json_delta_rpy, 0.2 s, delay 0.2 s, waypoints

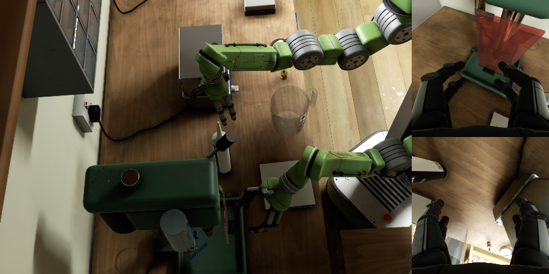R 646 -407 168, 1 1 -100, -7 -100 -1, 126, tips 18 -74 147, 18 74 147, -18 74 147, -18 -74 147. L 816 -15 229, 75 -13 -65, -17 -99 0, 59, tips 19 39 147, 18 -36 147, -18 -36 147, -18 36 147. Camera 1096 361 1627, -21 -42 -88, -80 59 -9

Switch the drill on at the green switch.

{"right": {"position": {"x": 0.0, "y": 0.6, "z": 0.4}, "rotation": {"roll": -0.1, "pitch": -0.1, "yaw": 0.0}}, "left": {"position": {"x": -5.6, "y": -5.7, "z": 86.0}, "rotation": {"roll": -0.6, "pitch": -4.4, "yaw": -1.9}, "grip": 0.45, "thumb": {"thumb_x": -0.7, "thumb_y": -2.2, "thumb_z": -0.6}, "index": {"index_x": 0.0, "index_y": -0.3, "index_z": 0.0}, "middle": {"middle_x": 0.0, "middle_y": -0.3, "middle_z": 0.0}, "ring": {"ring_x": 0.0, "ring_y": 0.2, "ring_z": 0.0}}}
